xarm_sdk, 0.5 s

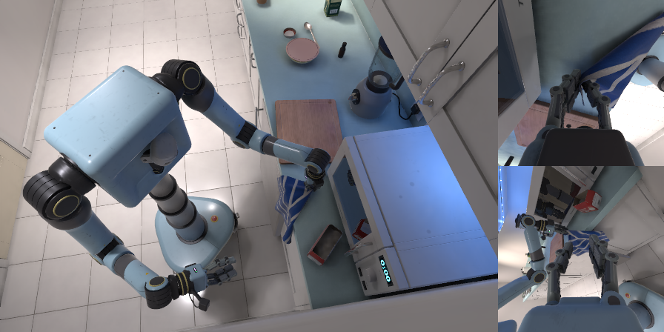R 453 -90 178, 48 80 -36, 29 -53 -79, 30. L 509 352 37, 6 6 -100, -60 -80 -8, 2. Camera 592 -163 1147, -28 36 -89, 81 59 -2
right.set_servo_cartesian([453.3, -90.0, 177.5, -114.5, -29.2, -18.2])
right.set_gripper_position(247)
left.set_servo_cartesian([508.5, 352.4, 37.0, -175.2, -1.1, -37.0])
left.set_gripper_position(16)

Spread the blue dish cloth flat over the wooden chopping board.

left.set_servo_cartesian([478.4, 356.9, 39.2, -175.2, -1.5, -39.2])
left.set_gripper_position(0)
